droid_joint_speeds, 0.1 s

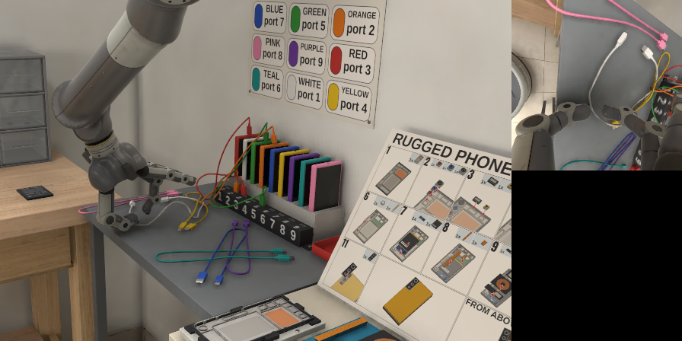R joints 48 81 51 126 60 -69 -50, 548 8 25, 43 -9 -90, 88 -18 44, 16, tips 0 -21 158, 30 125 157, 0 18 161, -30 124 157. Torso joints 918. Base. Camera -263 -810 473, 80 53 -29, 56 -83 4

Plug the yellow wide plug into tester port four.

[-0.15, -0.14, 0.09, 0.03, 0.46, -0.22, 0.29, 0.90, 0.000, 0.000, 0.000, 0.000, 0.000, 0.000, 0.000, 0.000, 0.000, 0.000, 0.000, 0.000, 0.000, 0.000, 0.000, 0.00]
